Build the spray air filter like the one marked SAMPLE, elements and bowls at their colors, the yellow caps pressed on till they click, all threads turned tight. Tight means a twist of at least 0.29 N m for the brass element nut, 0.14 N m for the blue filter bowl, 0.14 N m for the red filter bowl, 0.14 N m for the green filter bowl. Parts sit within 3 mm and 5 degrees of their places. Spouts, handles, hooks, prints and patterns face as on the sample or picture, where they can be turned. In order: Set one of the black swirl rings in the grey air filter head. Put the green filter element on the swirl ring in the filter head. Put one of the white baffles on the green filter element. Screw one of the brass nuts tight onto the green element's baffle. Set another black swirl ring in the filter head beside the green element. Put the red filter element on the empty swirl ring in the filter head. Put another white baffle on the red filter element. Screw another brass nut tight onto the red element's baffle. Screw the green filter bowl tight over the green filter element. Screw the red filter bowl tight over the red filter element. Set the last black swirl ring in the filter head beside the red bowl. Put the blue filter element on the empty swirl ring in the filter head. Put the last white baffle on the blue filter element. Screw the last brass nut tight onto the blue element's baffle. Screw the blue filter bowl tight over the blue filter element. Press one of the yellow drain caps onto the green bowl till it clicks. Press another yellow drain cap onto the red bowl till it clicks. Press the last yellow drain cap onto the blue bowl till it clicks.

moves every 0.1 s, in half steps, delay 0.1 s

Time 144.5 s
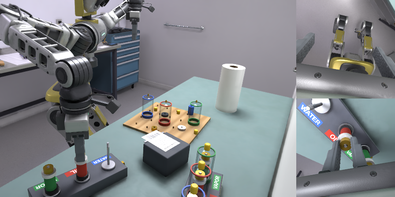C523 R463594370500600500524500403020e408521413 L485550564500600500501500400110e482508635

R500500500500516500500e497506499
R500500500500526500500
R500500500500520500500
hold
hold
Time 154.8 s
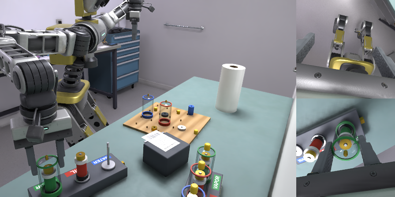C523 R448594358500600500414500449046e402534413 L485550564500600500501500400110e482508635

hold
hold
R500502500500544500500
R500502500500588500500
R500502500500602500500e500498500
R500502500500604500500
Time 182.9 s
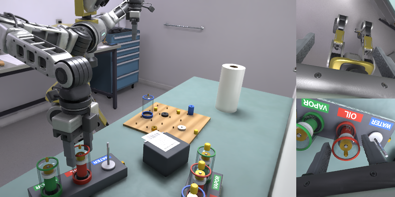C523 R463594371500600500517500599058e406527412 L485550564500600500501500400110e482508635

R500500500500396500500
R502500499500396500500
R500500500500398500500
R500502500500398500500e497510499
R500500500500398500500
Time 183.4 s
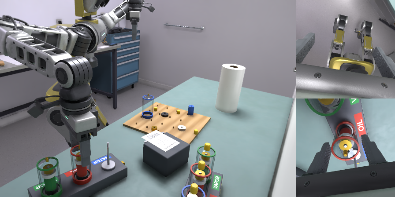C523 R463594371500600500428500569058e405529412 L485550564500600500501500400110e482508635

R500500500500396500500
R499500498500396500500e499510498
R499500498500398500500
R500500500501398502500
R500500500501398502500e501510497
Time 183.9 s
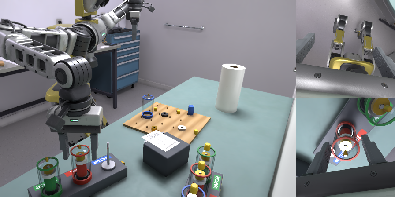C523 R463594370500600500402500478058e405531412 L485550564500600500501500400110e482508635

R500500500500398500500
R500500500500420500500
R500500500500462500500
hold
hold
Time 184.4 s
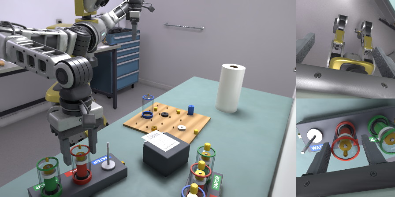C523 R463594370500600500429500429058e405532412 L485550564500600500501500400110e482508635

R500500500500500500481
hold
hold
hold
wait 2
R498500501500544500504
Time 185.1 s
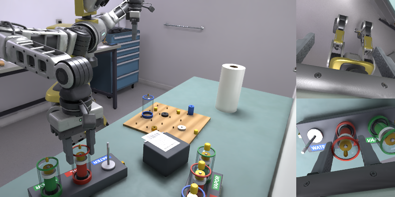C523 R463594370500600500429500429046e405532412 L485550564500600500501500400110e482508635

R498500501500588500500e500498500
R500500500500604500500
R500500500500604500500
R500500500500604500500
R500500500500604500500e502498499
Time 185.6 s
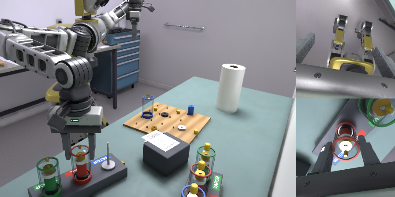C523 R463594370500600500401500514046e405530412 L485550564500600500501500400110e482508635

R500500500500604500500
R500500500500604500500
R500500500500604500500
R500500500500604500500e504496499
R500500500500606500500
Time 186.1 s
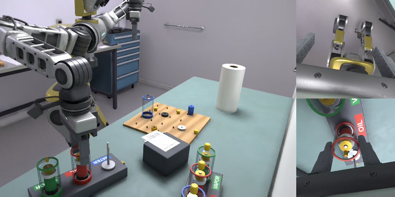C523 R463594370500600500458500591046e405529412 L485550564500600500501500400110e482508635

R500500500500606500500
R500500500500604500500e504496499
R500500500500604500500
R500500500500604500500
R500500500500604500500
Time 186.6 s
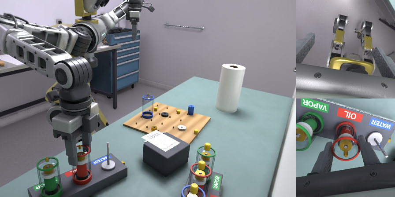C523 R463594371500600500553500585046e406526412 L485550564500600500501500400110e482508635

R500500500500604500500e506494498
R500500500500604500500
R500500500500604500500
R500500500500604500500
R499500498500604500500e504492501
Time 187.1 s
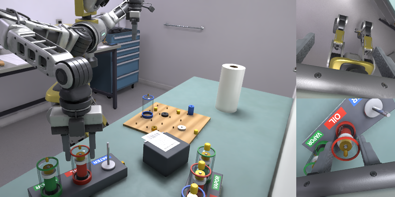C523 R463595371500600500600500502046e407523413 L485550564500600500501500400110e482508635

R499500498500604500500
R499500498500606500500
R499500498500606500500e504490501
R500500500500604500500
R500500500500600500500
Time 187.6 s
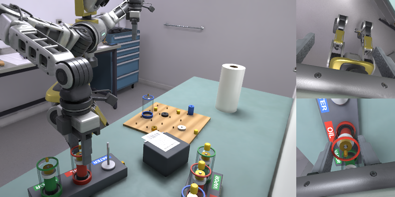C523 R463595371500600500556500417046e408520413 L485550564500600500501500400110e482508635

R500500500500584500500
R500500500500562500500
R500500500500542500500e500500500
R500500500500528500500
R498500501500516500500
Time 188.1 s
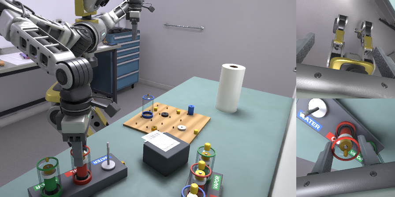C523 R463595370500600500505500400046e410518413 L485550564500600500501500400110e482508635

hold
hold
R500500500500502500512
hold
hold
hold
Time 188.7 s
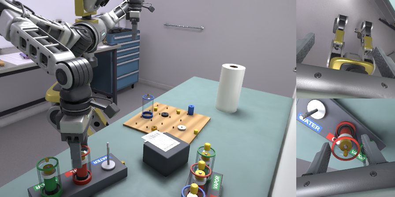C523 R463595370500600500503500400058e410518413 L485550564500600500501500400110e482508635

R500496500500500500500
R500476500500486500500
R501450502500470500500
R505426509500454500500
R513416521500442500500
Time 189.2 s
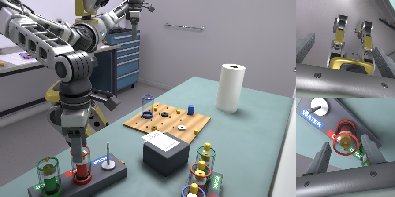C523 R464587371500600500519500402058e408516415 L485550564500600500501500400110e482508635

R528438550500438500500
R542472575500436500500e492502502
R548500588500436500500
R551516589502438499481
R551524589502438499500
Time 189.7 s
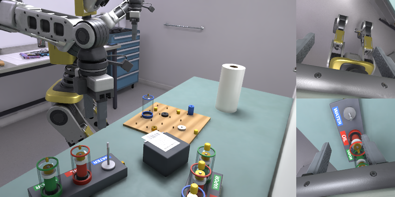C523 R473577388500600499571500430057e407516415 L485550564500600500501500400110e482508635

R550530587500436500500
R550532587500438500500
R550530587502438499500e541532477
R548530588502438499500e549540474
R548530588500438500500
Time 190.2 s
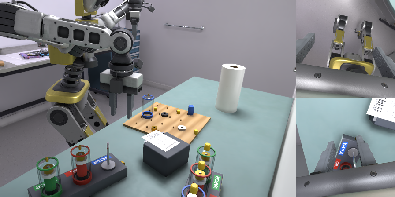C523 R487585413500600500599500483039e417523410 L485550564500600500501500400110e482508635

R548530586500438500500
R550532585502438499500
R550532587502436499500
R548532588500436500500
R548530586500438500500
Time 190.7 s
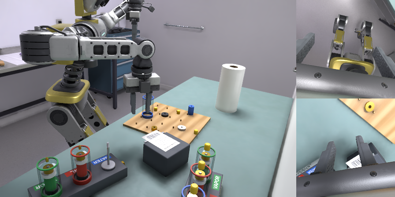C523 R501594437500600500590500543039e439542405 L485550564500600500501500400110e482508635

R550530587500438500500
R550530587500438500500
R548532588500438500500
R548534588502438499500
R548534586502438499500e577546551
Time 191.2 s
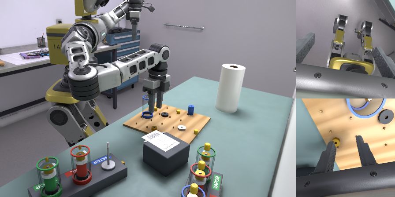C523 R515602461499600500550501587039e465565415 L485550564500600500501500400110e482508635

R541530571499438498500e562528546
R532526557499440498500
R520522536502454499500
R510516518502472499500
R504508507500486500500
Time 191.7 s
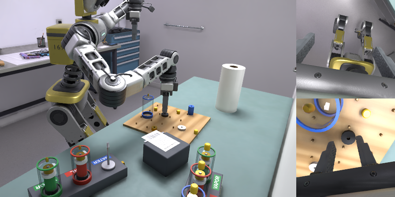C523 R523610476500600500501500600039e477570424 L485550564500600500501500400110e482508635

R501502502500496500500
R500500500
hold
R500502500
R500512500
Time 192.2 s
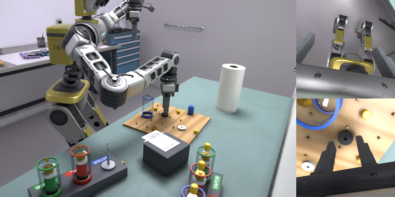C523 R524610477500600500497500600039e477570424 L485550564500600500501500400110e482508635

R500520500
R499524498
R500524500
R500516500
R500508500
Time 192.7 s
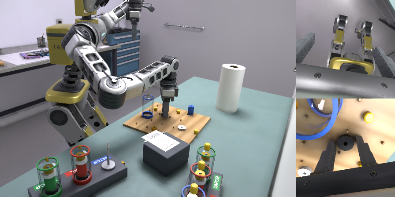C523 R524616477500600500497500600039e476572424 L485550564500600500501500400110e482508635

hold
hold
R500500500500500500483
hold
hold
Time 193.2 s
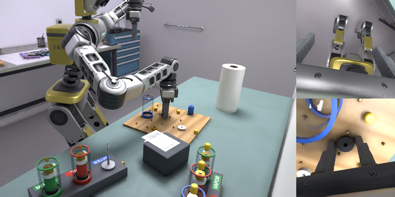C523 R524616477500600500497500600028e476572424 L485550564500600500501500400110e482508635

hold
hold
R500500500500500500493
R500500500500500500504
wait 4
R496478493500496500500
R489458478500490500500
R476452449500486500500
R464458423500484500500
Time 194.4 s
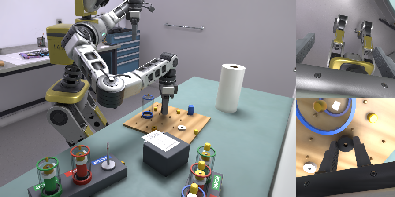C523 R521609471500600500491500600028e472568420 L485550564500600500501500400110e482508635

R456464411500482500500
R454468407500482500500
R454470405500482500500
R454472405501482502500
R454474405501482502500
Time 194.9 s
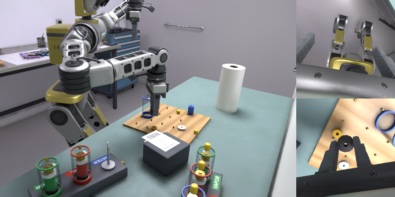C523 R508600445500600500474500597028e448550406 L485550564500600500501500400110e482508635

R456474407500482500500
R456472407498482501500
R454472405498482501500
R454474405500480500500e429440514
R454474405500480500500e440456517
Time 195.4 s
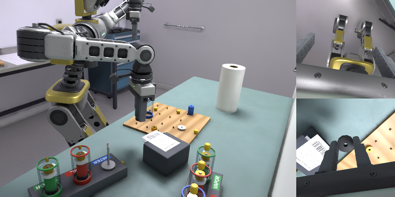C523 R496593420500600500457500590028e425529406 L485550564500600500501500400110e482508635

R456472405500482500500
R456474405498482501500
R453478404498482501500
R454482407500480500500
R460490420500480500500
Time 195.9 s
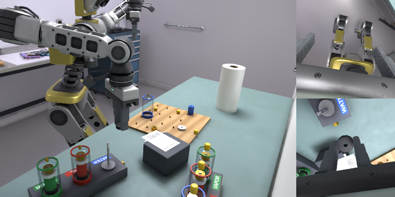C523 R483586393500600500442500582028e413522411 L485550564500600500501500400110e482508635

R469500434498482501500
R481508458498486501500
R492512480498492501500
R496510495
R500506500500498500500
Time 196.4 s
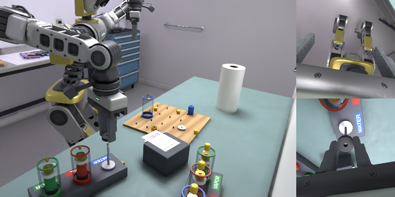C523 R478588383500600500434500575028e412522411 L485550564500600500501500400110e482508635

hold
hold
hold
R501504502
R501508502
R503510501
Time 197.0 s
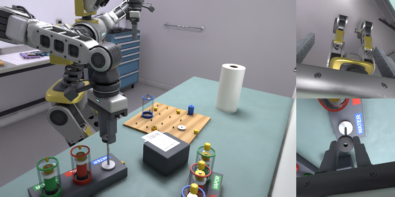C523 R478589383500600500434500575028e412522411 L485550564500600500501500400110e482508635

R502510499
R500512500
R498512501
R500510500
R500504500
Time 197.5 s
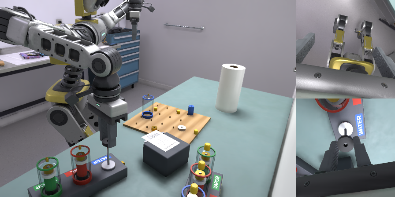C523 R478592383500600500434500575028e413523411 L485550564500600500501500400110e482508635

hold
hold
R500526500
R500554500
R502566499e514518491
R502568499e513524490
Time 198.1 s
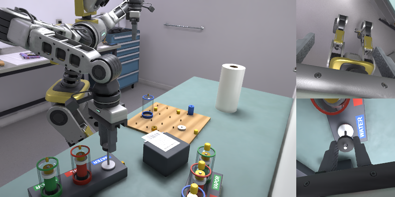C523 R478600383500600500434500575028e415525410 L485550564500600500501500400110e482508635

R500546500e510516493
R500524500500500500500e508502498
R501510502e506502498
hold
hold
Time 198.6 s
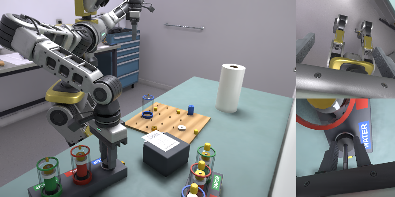C523 R478608383500600500434500575028e416527409 L485550564500600500501500400110e482508635

hold
R500500500500500500510
hold
hold
R500500500
R500496500
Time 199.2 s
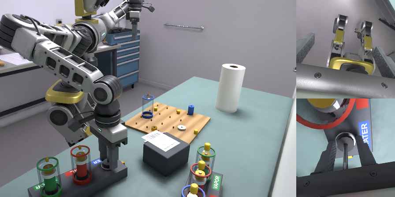C523 R478608383500600500434500575038e416527409 L485550564500600500501500400110e482508635

R501474502500496500500
R507452508500492500500
R522438529500490500500
R539436551500486500500
R551452570500484500500
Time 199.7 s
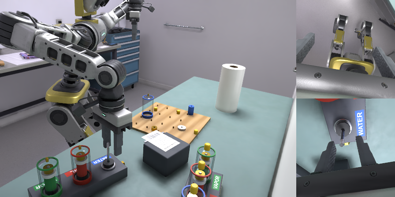C523 R483596390500600500428500569038e415525409 L485550564500600500501500400110e482508635

R559474582500486500500
R564492585500486500500
R564500585500484500494
R565504587502484499500
R563504587502486499500
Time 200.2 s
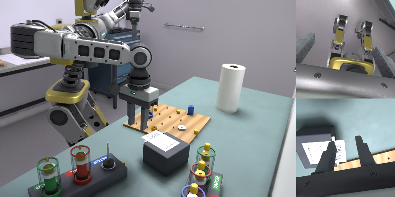C523 R500593413500600500418500558032e429533405 L485550564500600500501500400110e482508635

R563506587500486500500
R564506585500484500500
R564506585500484500500
R564506585500486500500e598560524
R565504587500486500500e596550533
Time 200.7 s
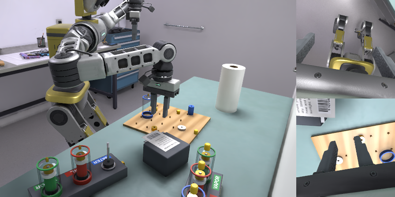C523 R518594437500600500411500546032e453552408 L485550564500600500501500400110e482508635

R563504587500484500500
R563506587502484499500
R563506587502484499500e584510549
R562506585500484500500e581490550
R564506585499486498500e577494558
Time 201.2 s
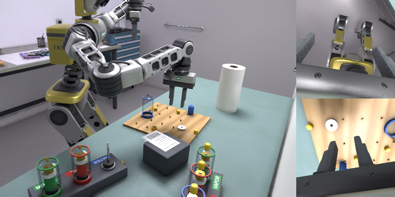C523 R536595461499600500405499532032e478558421 L485550564500600500501500400110e482508635

R564510585499486498500
R562514583500484500500
R551520570502484499500
R539524553501486497500
R522524531499490498500
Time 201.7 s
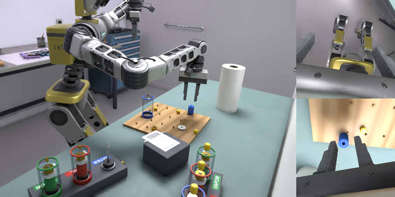C523 R551600481500600500402500518032e495559438 L485550564500600500501500400110e482508635

R510520513500494500500
R503512503500496500500
R500504500
hold
hold
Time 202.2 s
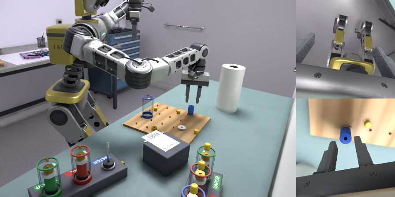C523 R552603483500600500401500515032e496560440 L485550564500600500501500400110e482508635

R500518500
R500534500
R499540498
R500538500
R500528500
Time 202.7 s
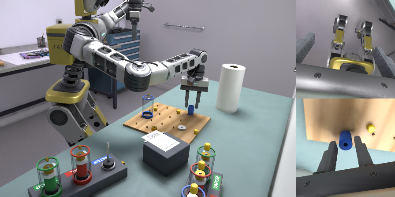C523 R552611483500600500401500515032e495563440 L485550564500600500501500400110e482508635

R500514500
hold
hold
R500500500500500500484
hold
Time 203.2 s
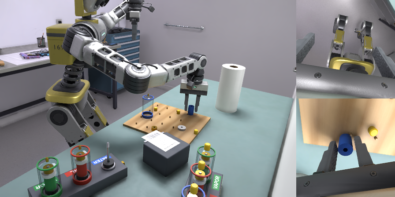C523 R552613483500600500401500515023e494564440 L485550564500600500501500400110e482508635

hold
hold
R500500500500500500493
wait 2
R497476497
R493450490500498500500
R477438465500496500500
R459440444500494500500
